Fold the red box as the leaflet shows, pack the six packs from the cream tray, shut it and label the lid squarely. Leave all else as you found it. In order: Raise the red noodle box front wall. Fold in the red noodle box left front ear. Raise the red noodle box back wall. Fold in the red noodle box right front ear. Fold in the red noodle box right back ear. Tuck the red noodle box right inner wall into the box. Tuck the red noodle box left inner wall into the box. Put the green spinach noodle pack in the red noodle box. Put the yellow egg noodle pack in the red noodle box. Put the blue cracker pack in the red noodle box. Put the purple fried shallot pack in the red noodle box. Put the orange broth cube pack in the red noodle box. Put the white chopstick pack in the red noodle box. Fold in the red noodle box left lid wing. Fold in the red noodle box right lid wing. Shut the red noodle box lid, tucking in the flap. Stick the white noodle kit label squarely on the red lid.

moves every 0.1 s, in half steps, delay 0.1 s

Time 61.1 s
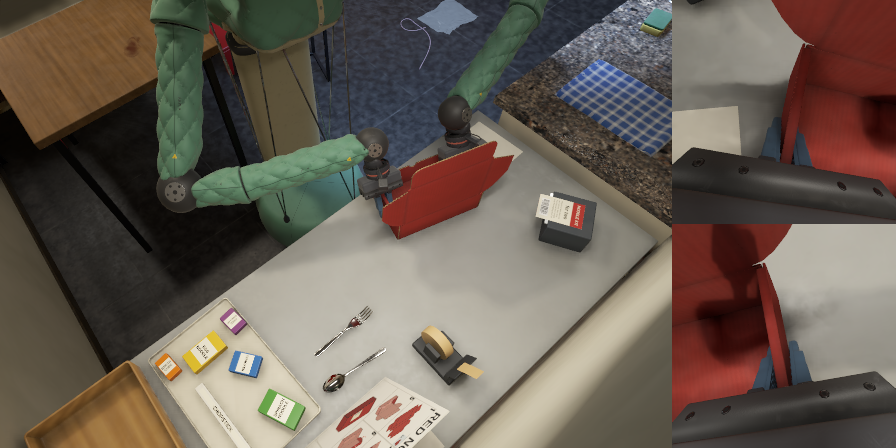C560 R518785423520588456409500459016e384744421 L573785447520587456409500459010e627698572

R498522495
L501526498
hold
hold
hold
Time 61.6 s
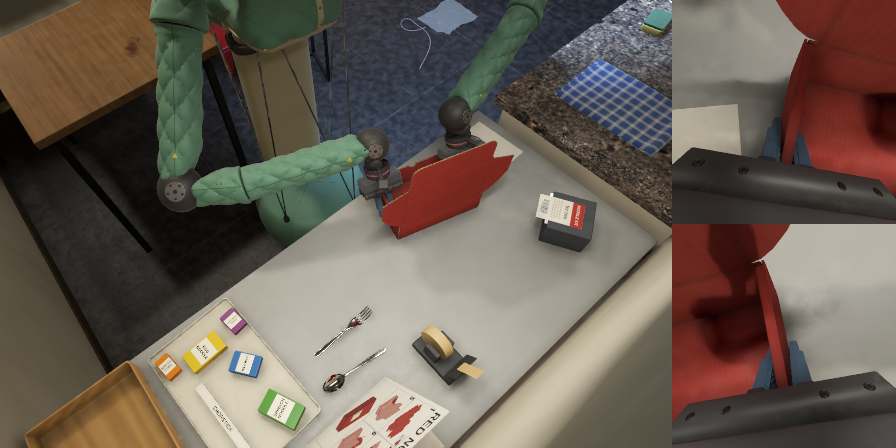C560 R517785423519588457409500459016e384744421 L573785447520588457409501459010e627699572

R498514495495500498540 L501518498495500498525
R498508495496500498540 L499510497496500498500e499504497
R497502497496500498540 L498502499498500499500
R497488497496500498525 L498490499
R496452498 L500458500
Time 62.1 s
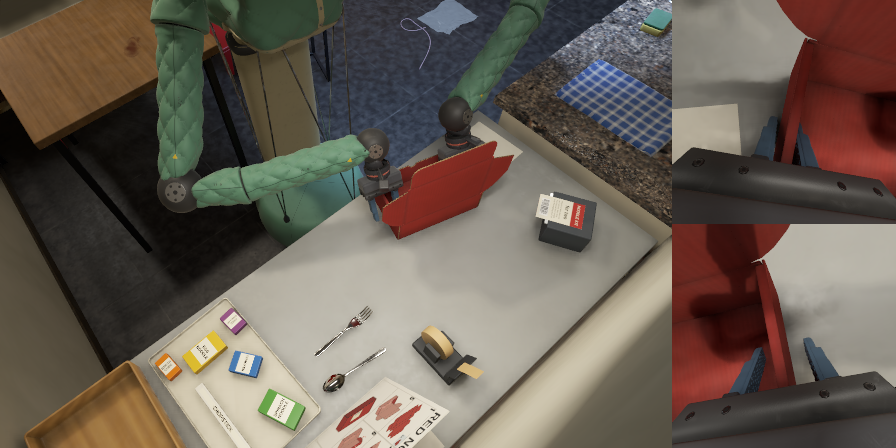C560 R518785423519589458409500459069e384744421 L573785447519589458409501459035e627698572

R495412502e513472477 L499422502e510466502
R493384506498500499500e518462469 L498400504
R486386502e515462472 L497402507500502500500
R457410489501496503500e478462475 L510414511504512502500
R424434470501492503500e434452477 L525420513504524506500
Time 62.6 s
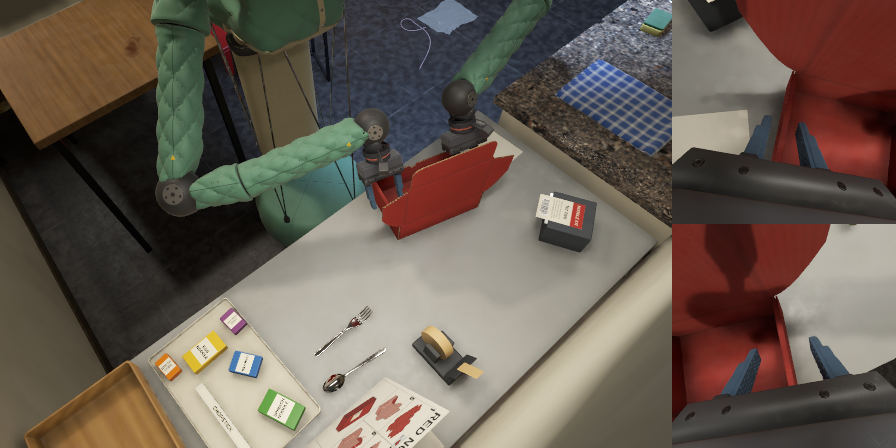C560 R514761422519589458409500458068e384735415 L574764448518588457407500462035e631686575

R394466452503490503500e388446485 L537436521505536509500
R386490442504488506500e373442495 L543450526505542509500
R389502424506484507500e373436500 L549458528506546511500
R404504406507482508500e391432499 L550458529506546511500
R429504394508480510500 L549458528506546511500
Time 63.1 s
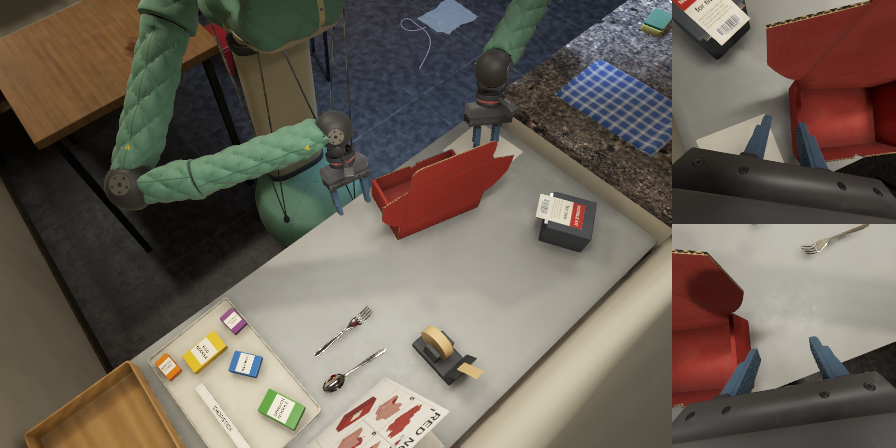C560 R490757408520591463414497448068e352719413 L584751454497591458400494494035e634673593

R446504377510478511500 L551458527506546511500
R456504373512478512500 L548462520504546511500
R457502371512480512500 L542462510498548510500
R459502376510480511500 L532466497493546510500
R459502376511478509500 L526472486490546508500
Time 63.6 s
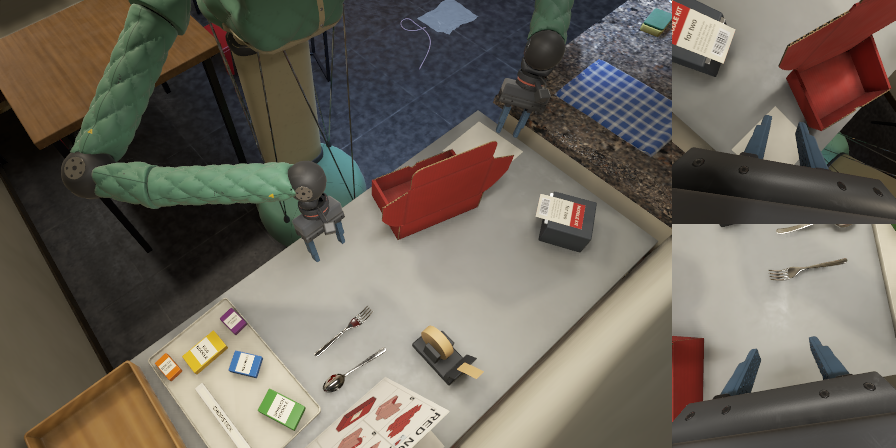C560 R476758372515596477428495431068e343707410 L598741458470589466409484538035e634668600

R459502376511478509500e520476480 L520474474483544508500
R459500372510478511500 L516476465481544509500
R459500372510478511500 L514478460479542508500
R458502374510478511500 L512480459478542510500
R457502376510480511500 L512480459476540509500
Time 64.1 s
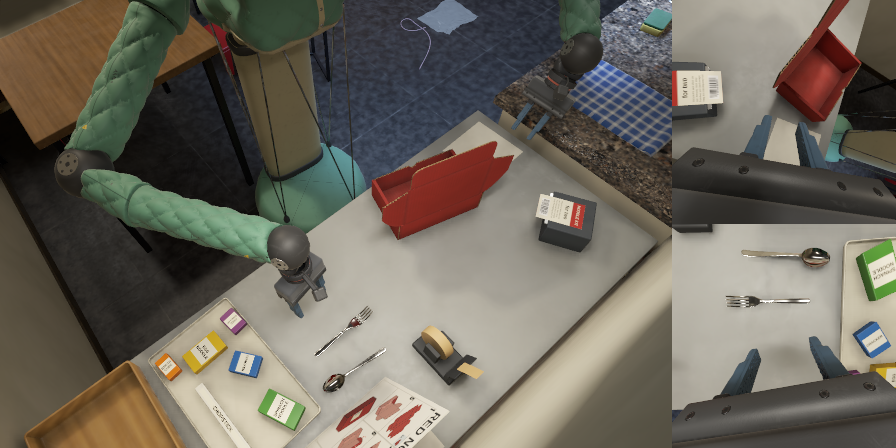C560 R466760340510599490443497418068e349702406 L602735449451581468432487572035e634672593

R456500373508478512500 L512480459476542509500e496524435
R460502375508478512500 L512480459476542509500
R459506376508480510500 L511480461479538508500
R465522392507486510500 L505488478487522505500
R470538405504490506500 L501494494
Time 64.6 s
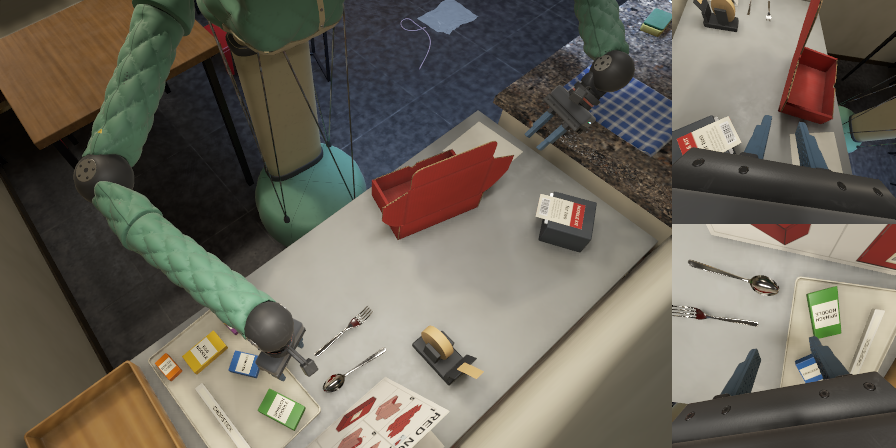C560 R457761309503600499458501409068e366699399 L606731439436571472458497591035e633677582

R476554426e599508481
R479558440e592508486 L498494505500500500500
R487540466
R495514487
R499500502
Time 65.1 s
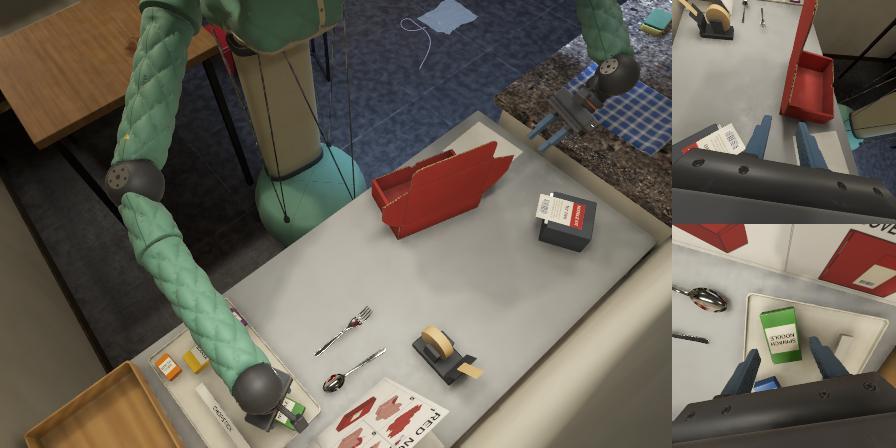C560 R452773293501600501461501408068e378700397 L606731439435571473459498591035e633677582

L499498502
hold
hold
R503498503
R505498504 L500498504
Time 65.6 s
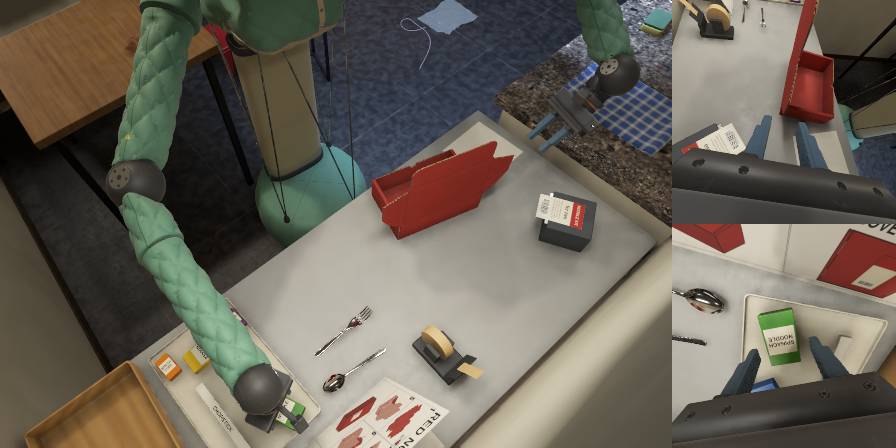C560 R452774293500600500461500408068e378700397 L606731439435571473459498591035e633677582

hold
hold
hold
R496522509499504502500
R494546513499508502500
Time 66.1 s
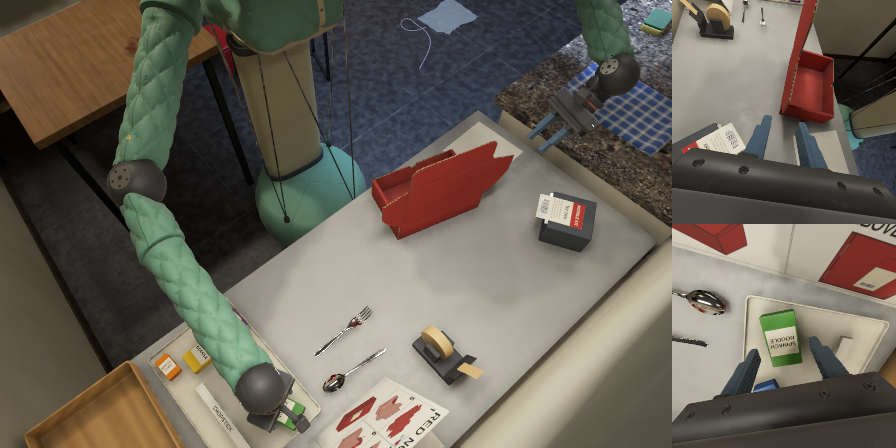C560 R453774293500600500460500408068e379701397 L606731440435571473459498591035e633677582

R495558511
R496550505
R498530504
hold
hold
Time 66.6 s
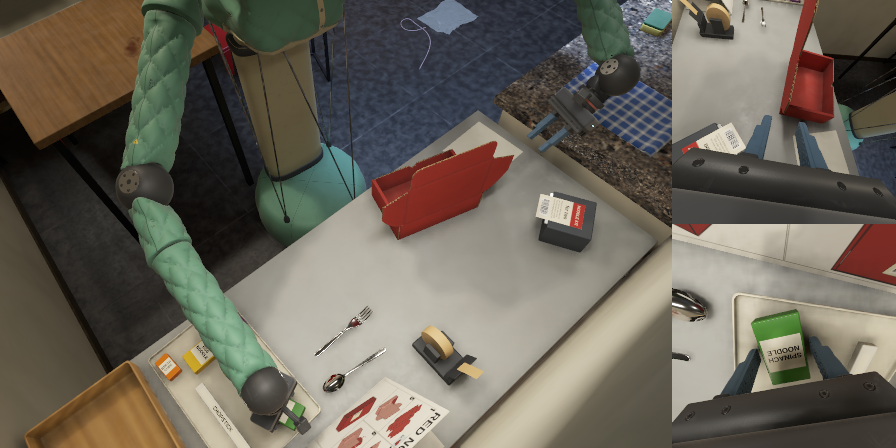C560 R452786295499600500457500410068e381705398 L606731439435571473459498591035e633677582

hold
hold
L499498502
hold
R497496501
hold
